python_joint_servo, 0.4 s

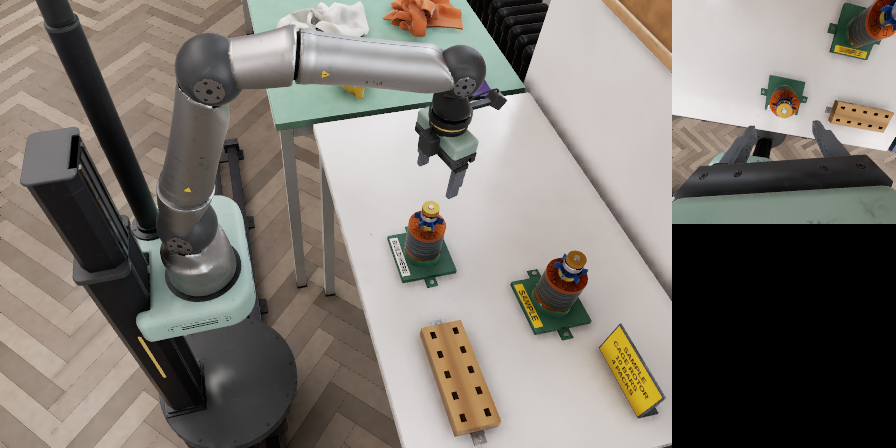R joints 20 12 10 88 -2 80 156, 508 -90 257, 0 0 -100, 26 -97 0, 80. Torso joints 439. Base. Camera 176 -701 976, 14 60 -79, 97 -23 0
arm.servo_j([0.341, 0.209, 0.182, 1.535, -0.038, 1.400, 2.724])
arm.gripper.move(0.080)
torso.move(0.439)
base.move(0.000, 0.000, 0.000)

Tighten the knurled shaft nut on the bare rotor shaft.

finish()
